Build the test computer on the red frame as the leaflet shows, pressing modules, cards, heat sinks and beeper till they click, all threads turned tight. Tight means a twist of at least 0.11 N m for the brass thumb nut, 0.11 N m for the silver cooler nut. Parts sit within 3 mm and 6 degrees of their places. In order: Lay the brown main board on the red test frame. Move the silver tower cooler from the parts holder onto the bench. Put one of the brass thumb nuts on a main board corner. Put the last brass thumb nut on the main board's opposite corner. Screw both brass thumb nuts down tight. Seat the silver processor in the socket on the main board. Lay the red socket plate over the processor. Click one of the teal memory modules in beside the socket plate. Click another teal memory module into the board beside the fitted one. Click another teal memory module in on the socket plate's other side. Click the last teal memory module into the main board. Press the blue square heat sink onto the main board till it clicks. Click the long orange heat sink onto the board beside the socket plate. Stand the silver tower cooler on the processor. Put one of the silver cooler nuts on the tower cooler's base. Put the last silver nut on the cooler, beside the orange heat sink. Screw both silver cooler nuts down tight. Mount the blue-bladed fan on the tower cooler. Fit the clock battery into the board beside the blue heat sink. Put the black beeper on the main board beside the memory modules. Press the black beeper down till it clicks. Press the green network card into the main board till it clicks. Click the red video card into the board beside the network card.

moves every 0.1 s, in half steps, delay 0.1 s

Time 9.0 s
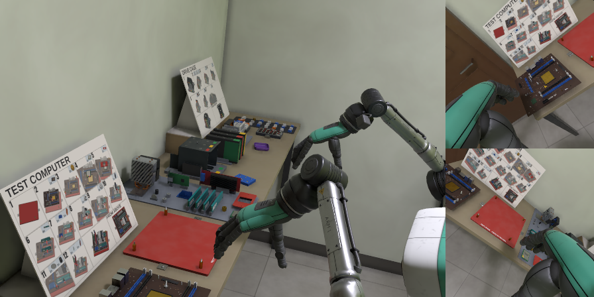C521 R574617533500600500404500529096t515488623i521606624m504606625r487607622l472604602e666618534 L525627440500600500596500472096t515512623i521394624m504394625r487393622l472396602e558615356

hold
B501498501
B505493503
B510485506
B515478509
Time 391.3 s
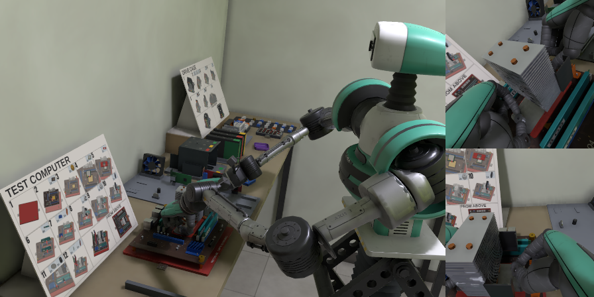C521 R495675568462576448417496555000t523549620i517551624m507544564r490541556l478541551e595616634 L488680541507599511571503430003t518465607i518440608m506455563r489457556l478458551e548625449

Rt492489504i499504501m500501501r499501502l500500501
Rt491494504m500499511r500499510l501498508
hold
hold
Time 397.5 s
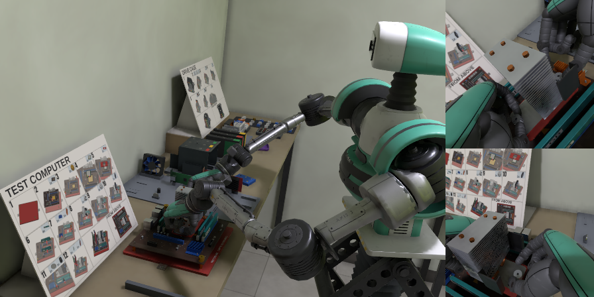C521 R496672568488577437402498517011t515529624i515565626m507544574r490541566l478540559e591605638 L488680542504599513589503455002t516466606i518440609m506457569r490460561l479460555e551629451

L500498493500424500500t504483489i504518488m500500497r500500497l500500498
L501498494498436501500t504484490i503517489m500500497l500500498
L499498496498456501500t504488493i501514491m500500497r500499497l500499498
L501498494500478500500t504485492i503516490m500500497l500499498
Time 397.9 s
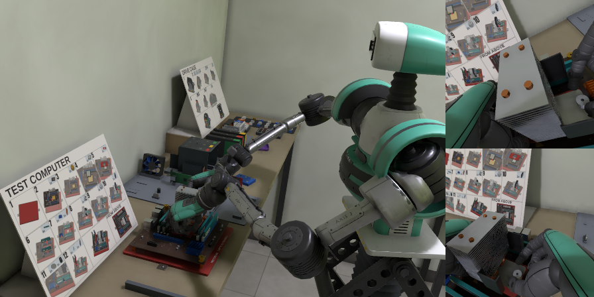C521 R495672568488577437402498517011t515529624i515565626m507544574r490541566l478540559e591605638 L488680542497599514600504499002t517466606i519440609m506457565r490460558l479460553e553633458

L501498494500494500500t503483490i502518488m500499498
L501498497t502485491i501516489m500499498r500499499l500499499
Lt502483490i503518488m500499499
L502498499500500500500t502482489i503518487m500499499r500499499
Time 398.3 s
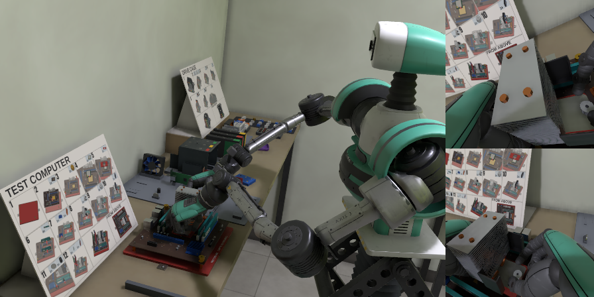C521 R496672568488577437402498517011t515529624i515565626m507544574r490541566l478540559e591605638 L488680542496599513600504502003t518466607i519440609m506455563r490458557l478458551e553633459

Lr499499499
hold
Lr500499499
L500498500500500500500
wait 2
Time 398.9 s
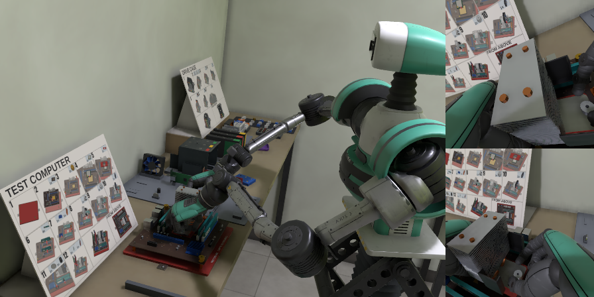C521 R496672568488577437401498517011t515529624i515565626m507544574r490541566l478540559e591605638 L488680542496599513600504503003t518466606i519440609m506455562r490457556l478458551e553633459

hold
L501498497t501487493i502514492
L501498497499508498500t500496498i500504498
L501498497499540498500t500501500i500499500
L499500498500572500500t500502500i499498500
L499500498500588500500t500503501i500498500
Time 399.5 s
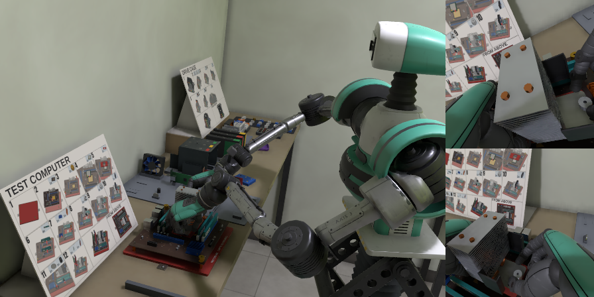C521 R496672568488577437401498517011t515529624i515565626m507544574r490541566l478540559e591605638 L488680542500599513597503475005t519467607i519439609m506455562r490457556l478458551e552631454

L499500498502588499500i500498500e477462463
L499498498502568499500t500501500
L497496499503542501500t500500499
L500498500502522499500m500500501r500500501
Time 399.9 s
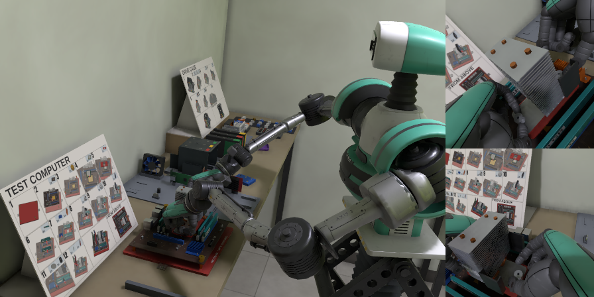C521 R495672568488577437402498517011t515529624i515565626m507544574r490541566l478540559e591605638 L488680541507599511573502432008t518469607i519437609m506455562r490457556l478458551e548625449

Li499500499m500501504r500501504l500501503
Lt499500500m500502507r500501503
Lm500502507r500502506l501503504
Lm500500505l501502503
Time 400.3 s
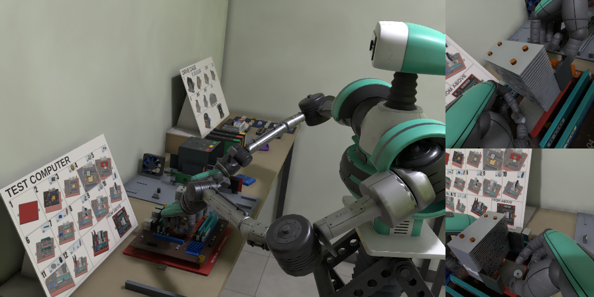C521 R496672567488577437401498517011t515529624i515565626m507544574r490541566l478540559e591605638 L488680541508599511571502430007t518469606i518437608m506457569r490459560l478460554e548625449

Lr500501504
Ll500500502
Lm500500501
L499500498r500500501
Ll500499501
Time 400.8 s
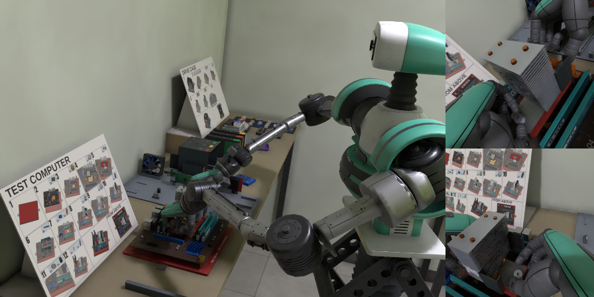C521 R496672568488577437402498517011t515529624i515565626m507544574r490541566l478540559e591605638 L488680541508599511571502430007t518469606i518437608m506456571r490460564l478461557e548625449

hold
hold
Lt500495500i500506500m500500503r500500502l501500502
hold
Li500501499m500500502
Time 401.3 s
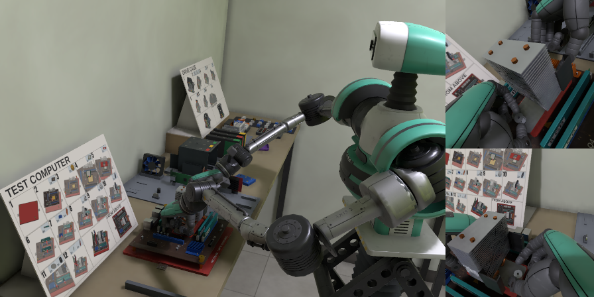C521 R496672568488577437402498517011t515529624i515565626m507544574r490541566l478540559e591605638 L488680541508599511571502430003t517466607i518439609m506457574r490460566l479461559e548625449

Lt500498498i501505497
Lt502489493i503514492m500500497r500500497l500500498
Lt503481487i505521486
L503500501500482500500t503479486i505522484m500500497r500500497l500500497
L506500501498448501500t503478486i505523484m500500497r500500497
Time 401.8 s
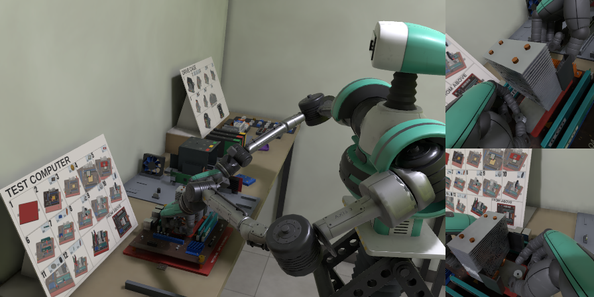C521 R495672568488577437401498517011t515529624i515565626m507544574r490541566l478540559e591605638 L488680541507599512578502437002t517465606i518440608m506457571r490460563l479461557e548625449

L504500499499422503500m500500497l501499498
L504500499501414502500m500500497r500500497l501499498
L503500501501420502500m500500497r500500497l500499498
L503500501500434500500
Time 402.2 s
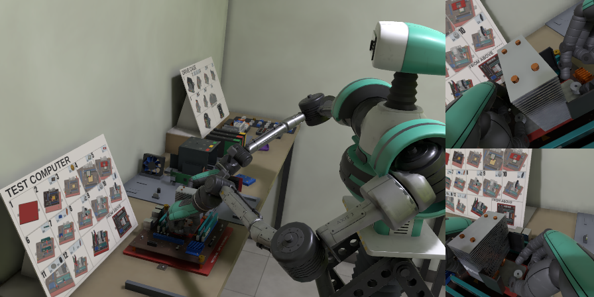C521 R496672568488577437401498517011t515529624i515565626m507544574r490541566l478540559e591605638 L488680541498599514600504491002t516465606i518440609m506457567r491460559l479459554e553632455

L501500502500454500500m500500497r500499497l500500498
L501500502500478500500
Lm500499497l500499498
hold
